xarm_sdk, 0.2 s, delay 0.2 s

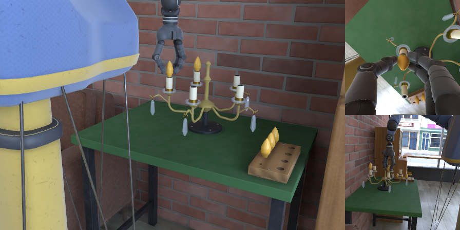R 639 44 255, -1 0 -100, 83 -55 -1, 23, tips 0 -24 177, 15 21 179, -15 23 179. Base. Camera -544 -728 520, 80 51 -32, 54 -84 2
arm.set_servo_cartesian([639.2, 43.5, 254.6, -179.5, 0.1, 56.4])
arm.set_gripper_position(130)
arm.move_thumb(0.0, -23.6, 177.2)
arm.move_index(15.2, 21.3, 178.7)
arm.move_middle(-15.2, 23.0, 178.9)
base.move(0.0, 0.0, 0.0)

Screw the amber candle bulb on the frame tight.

arm.set_servo_cartesian([641.5, 44.0, 253.8, -179.9, 0.5, 22.5])
arm.set_gripper_position(36)
arm.move_thumb(0.0, -12.5, 172.9)
arm.move_index(15.2, 14.0, 175.9)
arm.move_middle(-15.2, 13.8, 175.9)
